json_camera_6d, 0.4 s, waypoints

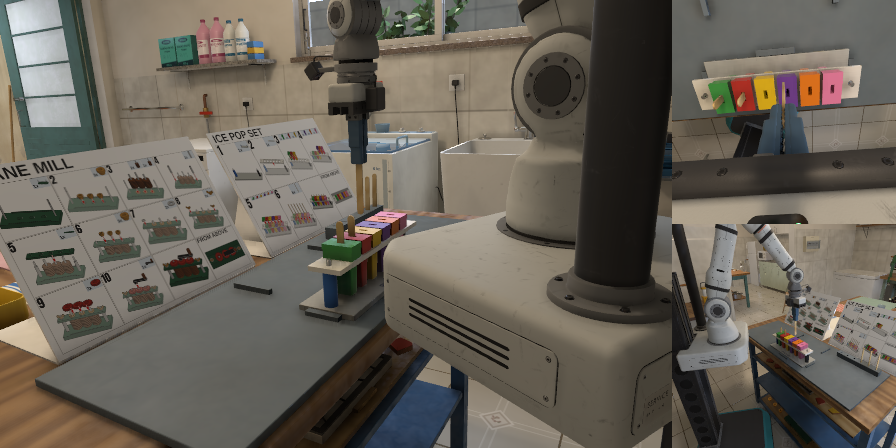R 39 -115 862, 4 96 28, 51 -26 82, 2. Base. Camera 1171, -5 -96 -26
{"arm": {"position": [0.039, -0.115, 0.862], "rotation": [-0.860, -0.104, 0.499, 0.508, -0.261, 0.821], "gripper": 0.002}, "base": [0.000, 0.000, 0.000]}

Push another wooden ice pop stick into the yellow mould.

{"arm": {"position": [0.039, -0.102, 0.827], "rotation": [-0.857, -0.110, 0.504, 0.514, -0.260, 0.817], "gripper": 0.000}, "base": [0.000, 0.000, 0.000]}
